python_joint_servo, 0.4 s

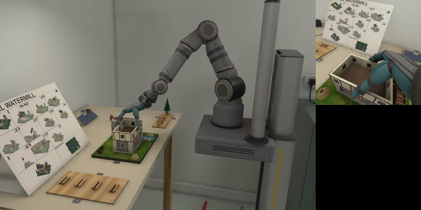R joints 34 24 53 131 -10 -10 31, 456 203 99, -1 56 -83, 100 1 -1, 81, tips 12 -12 103, 18 82 106, 4 81 105. Torso joints 571. Base. Camera 29 1315 566, 25 -92 -30, -97 -26 1
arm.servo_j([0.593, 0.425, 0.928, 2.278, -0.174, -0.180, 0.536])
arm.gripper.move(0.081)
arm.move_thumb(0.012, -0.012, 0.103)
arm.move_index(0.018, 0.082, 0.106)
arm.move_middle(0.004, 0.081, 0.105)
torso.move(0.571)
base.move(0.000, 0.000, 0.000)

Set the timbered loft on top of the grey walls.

arm.servo_j([0.630, 0.464, 0.944, 2.287, -0.255, -0.208, 0.592])
arm.gripper.move(0.067)
arm.move_thumb(0.012, 0.003, 0.106)
arm.move_index(0.018, 0.075, 0.107)
arm.move_middle(0.004, 0.070, 0.105)
